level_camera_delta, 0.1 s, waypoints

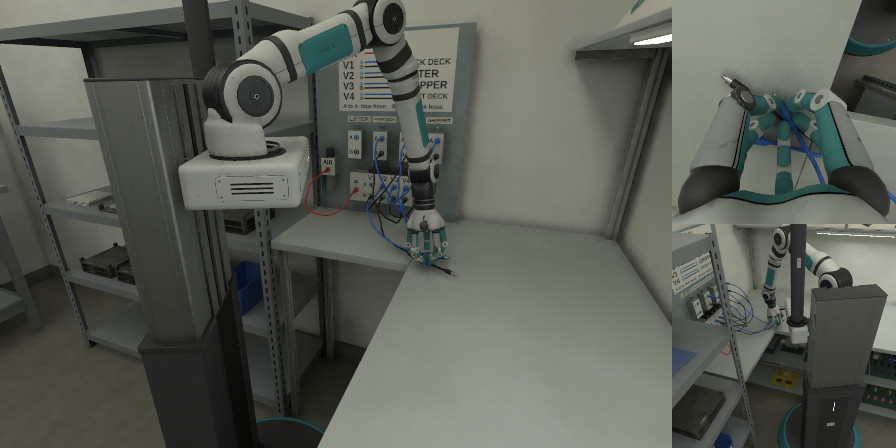R 256 501 964, 7 98 -19, -36 20 91, 23, tips 0 -20 145, 18 -6 145, 11 16 145, -11 15 145, -18 -6 145. Base. Camera 530, -1 37 93, 100 2 0

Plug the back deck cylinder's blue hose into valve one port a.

R499501502500500500500t500501501i500500501m499498501r500499501l500500501 B500500500
